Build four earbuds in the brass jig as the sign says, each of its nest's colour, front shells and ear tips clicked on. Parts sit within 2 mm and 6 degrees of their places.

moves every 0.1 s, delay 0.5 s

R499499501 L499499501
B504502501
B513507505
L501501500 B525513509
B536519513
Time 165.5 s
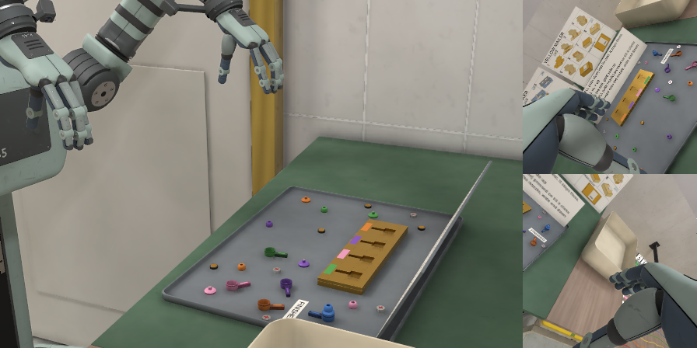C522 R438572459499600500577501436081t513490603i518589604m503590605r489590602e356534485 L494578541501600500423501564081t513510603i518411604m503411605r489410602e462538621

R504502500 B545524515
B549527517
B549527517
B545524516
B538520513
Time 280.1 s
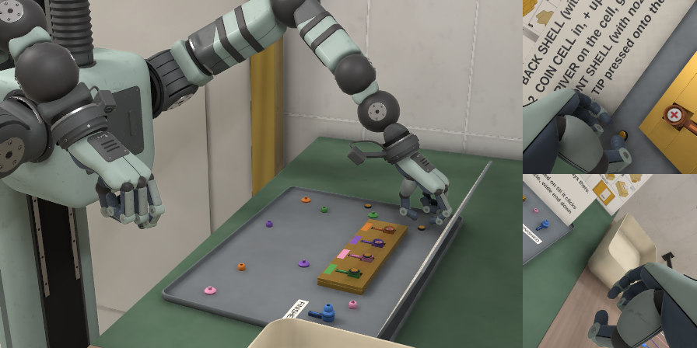C522 R461598445500600500583500444010t514523590i514556592m506536562r492534555e375555459 L568636527501600499418501557009t515476590i515445591m505464562r492466555e517555598

Li500502500
Lt500499500i500502500m500500499r500500499
Lm500500498r500500498
Lt500498499m500500497r500500497
Lt500498500i500502500m500500502r500500501
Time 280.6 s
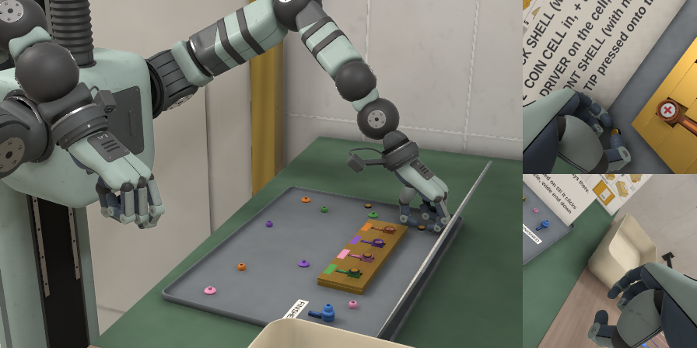C522 R461598445500600500583500444010t514523590i514556592m506536562r492534555e375555459 L568639528501600499418501557007t515474590i515447591m505464561r492466555e518557597

Lt500496500i501504500
Li501504501
Lt500497500i501505500r500500501
L499500501t500499499i500502499m500500499
Li500501498m500500498r500500498
L499499501m500500497
L499496501
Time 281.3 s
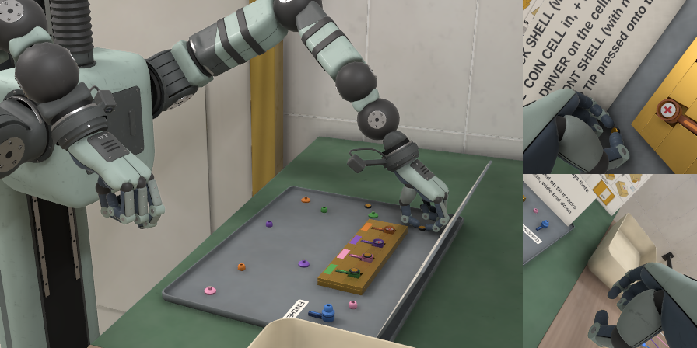C522 R461598445500600500583500444010t514523590i514556592m506536562r492534555e375555459 L568639528501600499418501557002t515472590i515451591m506464562r492466554e518557597

L500490501
L500486501t500497499i500502499m500500498r500500498
L499490501
hold
hold
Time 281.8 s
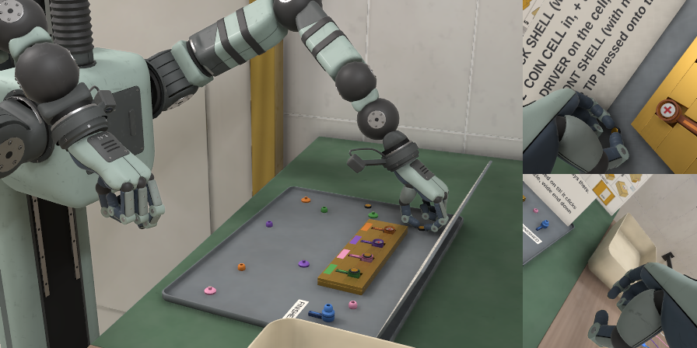C522 R461598445500600500583500444010t514523590i514556592m506536562r492534555e375555459 L568639528501600499418501557002t514472590i516451591m506464561r492466554e518557597

hold
L483496492
L467492484
L462493482
L468498486
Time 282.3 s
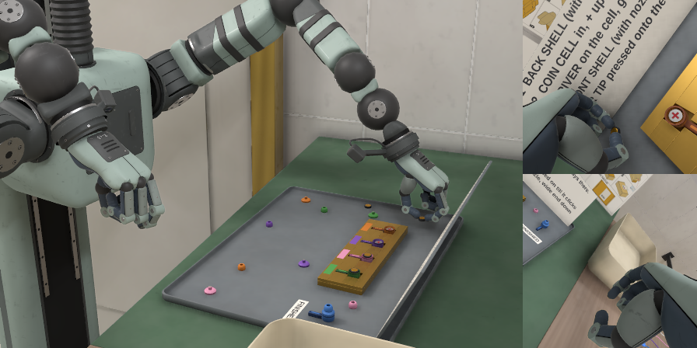C522 R461598445500600500583500444010t514523590i514556592m506536562r492534555e375555459 L568635528501600499418501557002t514472590i515451591m506463558r492466551e517555598

L481500492
L494500498
hold
hold
hold
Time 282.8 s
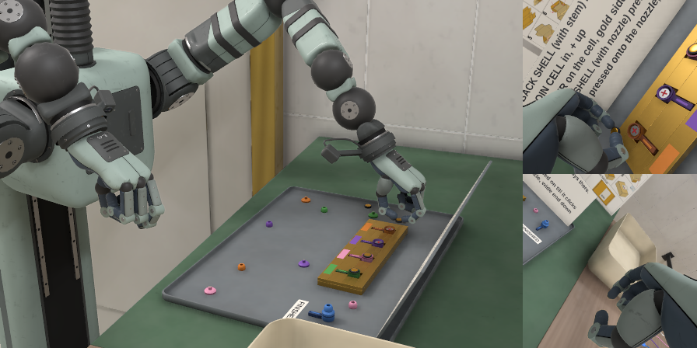C522 R460598445500600500583500444010t514523590i514556592m506536562r492534555e375555459 L555633521501600499418501557002t514472590i515451591m506463558r492466551e514551595

hold
L500502501
L500504501
L500504502
L500502502
L501501501
L501501501
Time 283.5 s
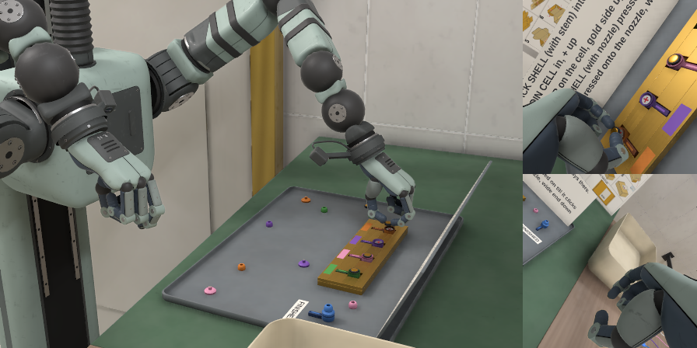C522 R461598445500600500583500444010t514523590i514556592m506536562r492534555e375555459 L552633520501600499418501557002t514472590i515451591m506463558r492466551e513550593

hold
L499500501
hold
hold
hold
